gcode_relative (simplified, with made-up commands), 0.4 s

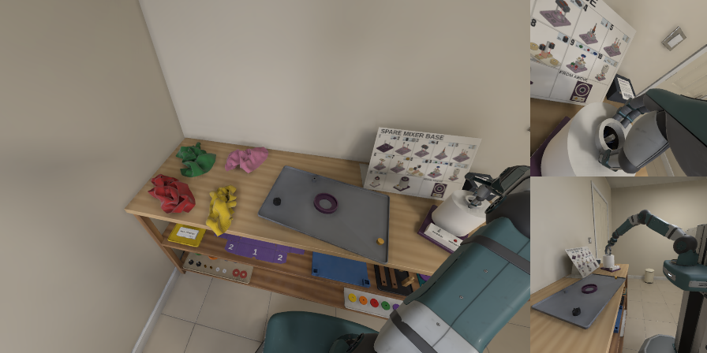R 633 -468 182, 2 -3 -100, 77 -64 3, 47, tips 15 18 124, 24 80 125, 6 80 125. Base. Camera 20 189 780, 69 15 -71, 21 -98 0

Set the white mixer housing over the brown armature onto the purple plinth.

G91 G1 X-0.1 Y-0.3 Z-5.9 A0.0 B0.0 C0.0 S32.2
